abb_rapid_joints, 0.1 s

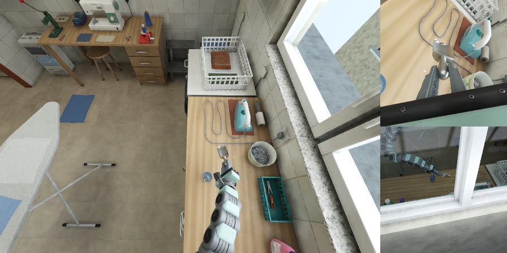R joints 26 -7 18 33 54 -18 97, 538 -33 172, 75 24 -61, 66 -30 69, 21. Torso joints 525. Base. Camera 274 34 974, 39 24 -89, 53 -85 0
MoveAbsJ [26.3,-7.0,18.5,33.4,53.7,-18.5,97.1], vmax, fine, tool0;
g_MoveTo 21.0;
Set_torso [525.2];
Set_base [0.0,0.0,0.0];

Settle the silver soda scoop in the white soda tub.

MoveAbsJ [27.7,-6.6,15.9,33.7,48.5,-19.6,101.1], vmax, fine, tool0;
g_MoveTo 0.4;
Set_base [-0.1,0.1,0.0];
